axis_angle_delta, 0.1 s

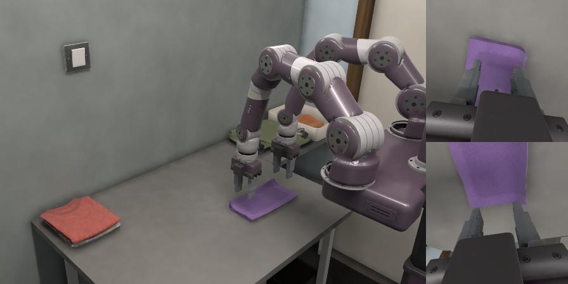R 442 -107 869, -1 0 -100, 100 -2 -1, 47. L 451 98 870, 0 0 -100, 100 -3 0, 47. Base. Camera -354 1119 1667, 62 -66 -43, -72 -69 2

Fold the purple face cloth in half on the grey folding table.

right position: 2.6 -0.1 -1.0
left position: 2.7 -0.1 -0.8; rotation: -0.06 -1.00 -0.02 0.4
base: 0.0 0.0 0.0
